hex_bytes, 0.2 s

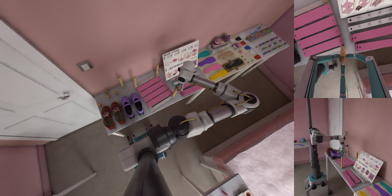R 267 938 460, 0 100 0, 96 0 -28, 22, tips 0 -17 199, 15 9 199, -16 8 199. Base. Camera 1144, 0 93 36, 100 0 0

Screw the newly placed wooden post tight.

8007FB8078007FE731DCF8007C680483481A80D7BE82D805800800800
